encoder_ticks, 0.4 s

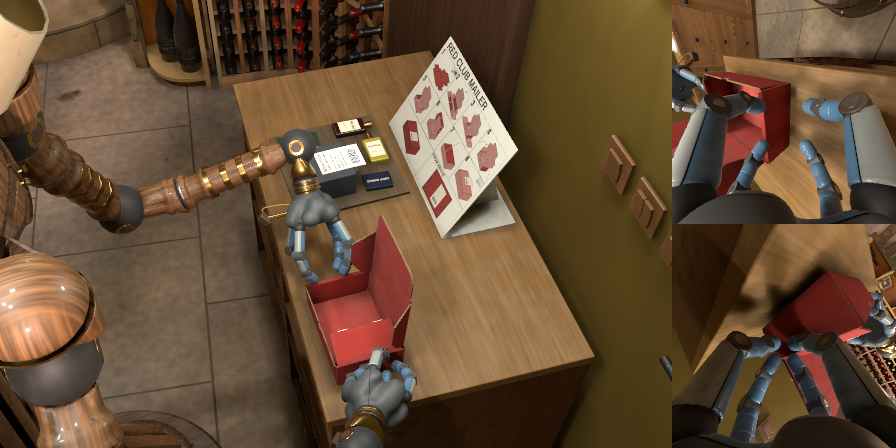R joints 91 46 -115 110 79 -34 -59, 626 -166 875, 52 71 -48, 8 52 85, 22, tips 0 -21 179, 21 0 179, 0 21 179, -21 0 179. L joints 53 21 -57 96 64 -100 -31, 609 125 858, -6 -69 -72, -66 57 -50, 79, tips 0 49 179, 49 1 178, -1 -49 179, -49 0 179. Torso joints 411. Base. Camera 224 -901 2329, 24 59 -77, 93 -38 0
3083,2573,734,3299,2945,1665,1379,22,0,-21,179,21,0,179,0,21,179,-21,0,179,2648,2291,1397,3137,2771,915,1692,79,0,49,179,49,1,178,-1,-49,179,-49,0,179,411,0,0,2048

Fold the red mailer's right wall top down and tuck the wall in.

3084,2575,736,3296,2956,1664,1368,21,0,-21,179,23,1,180,0,21,179,-21,0,179,2640,2288,1387,3139,2746,920,1700,64,0,49,179,43,12,177,-7,-41,178,-49,0,179,410,0,0,2048
